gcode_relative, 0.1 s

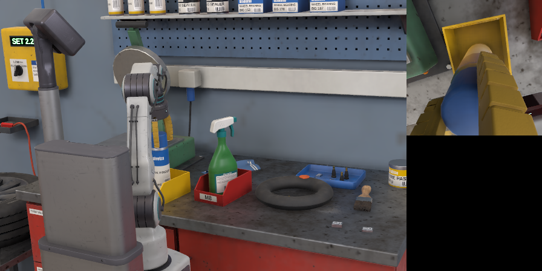R 447 185 1097, 13 6 -99, -7 -99 -7, 58. Camera -1217 -929 1630, 84 47 -25, 48 -88 -5

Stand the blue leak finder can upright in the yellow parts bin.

G91 G1 X4.2 Y1.0 Z-0.5 A0.0 B0.0 C0.0 S70.1
